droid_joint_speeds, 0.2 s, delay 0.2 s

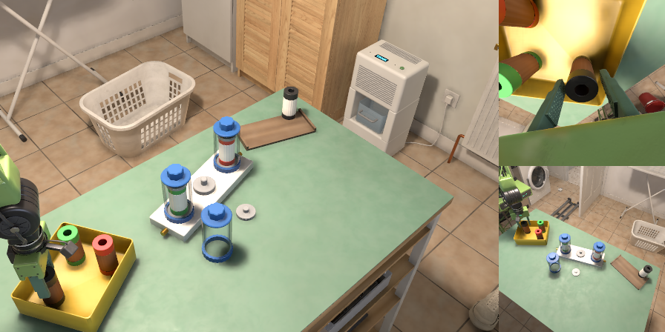R joints 16 29 140 1 11 -170, 548 -137 78, 0 0 -100, -45 -90 0, 60. Torso joints 658. Base. Camera 520 -896 1054, 43 58 -69, 82 -58 3

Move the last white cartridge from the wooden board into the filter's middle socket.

[0.00, -0.43, -0.08, 0.04, 0.24, 0.01, 0.35, -0.002, 0.000, 0.000, 0.00]
